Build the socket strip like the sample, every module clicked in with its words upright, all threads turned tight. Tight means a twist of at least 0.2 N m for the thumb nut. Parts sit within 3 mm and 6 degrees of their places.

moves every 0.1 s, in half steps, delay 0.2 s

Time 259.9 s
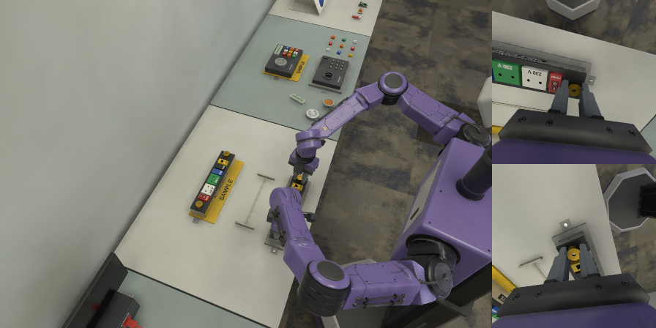C553 R552781447500600500583500444023e622706489 L530780390500600500468500405023e542688316

hold
hold
R500500500
R502496501 L502496501
R502476501 L502476501
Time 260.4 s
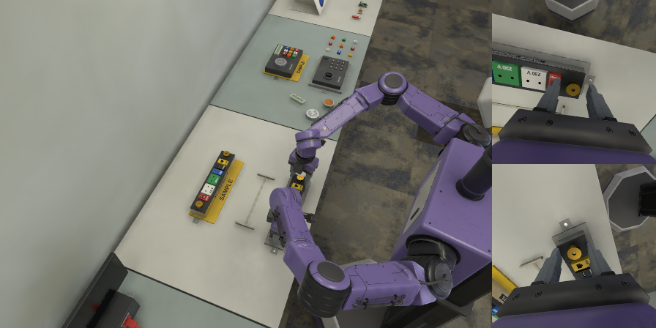C553 R551780447500600500582500443050e622706488 L530780389500600500466500406050e542687315

R502450501 L500450500
R504416511500498500500 L492418491500496500500
R513396523500492500500 L485396478500490500500
R520398542500472500500 L473400463500470500500
R526416557500450500500 L463416450500450500500
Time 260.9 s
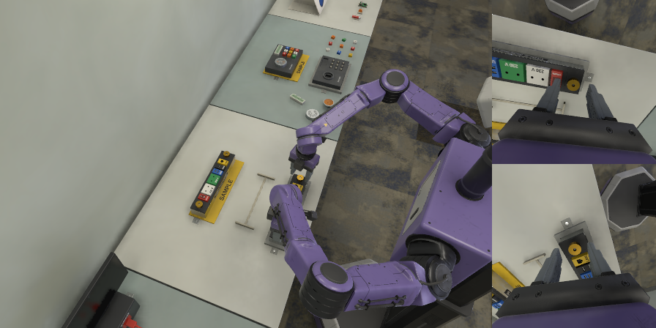C553 R552772448500600500582500443050e624700489 L529772389500600500467500406050e544684312

R534438573500434500500 L450438437498434499500
R537452586500426500500 L441452430498428499500
R539460590500428500500 L438460427498428499500
R538466584500432500500 L442466428497432500500
R532472569501444498500 L453472440499444502500
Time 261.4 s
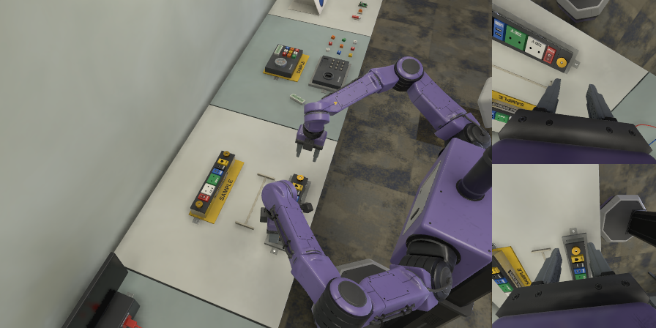C553 R557758460500600500597500475050e635693495 L521758378500600501502501400050e549682301

R524478553501456498500 L463478453499458502500
R515488532 L477488471500474500500
R508494516500486500500
R502498507
hold
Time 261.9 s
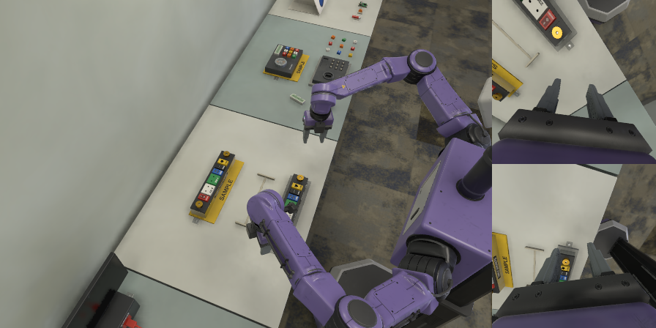C553 R562753472500600500600500508050e642691498 L513753368500600500533500406050e552683295

L500498500
hold
hold
hold
hold
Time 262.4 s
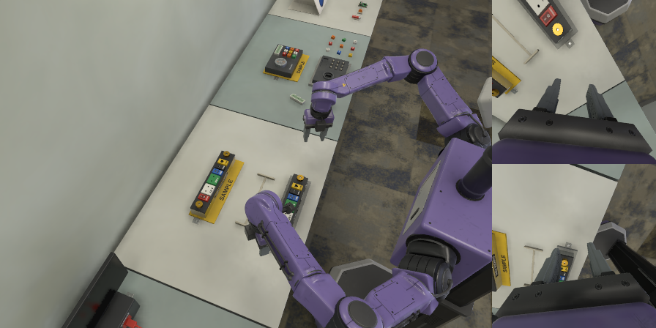C553 R563753472500600500600500509050e642691499 L512753368500600500534500406050e552683295

hold
hold
hold
hold
hold
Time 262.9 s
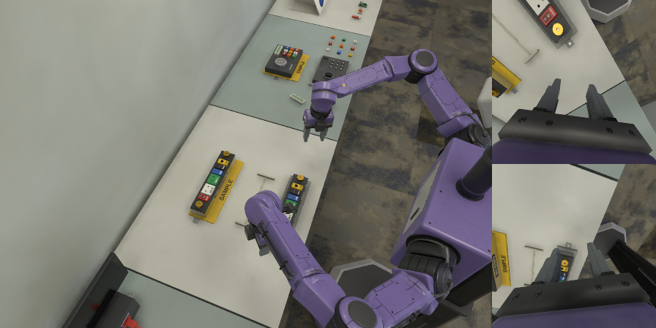C553 R563753472500600500600500509050e642691499 L512753368500600500534500406050e552683295

done
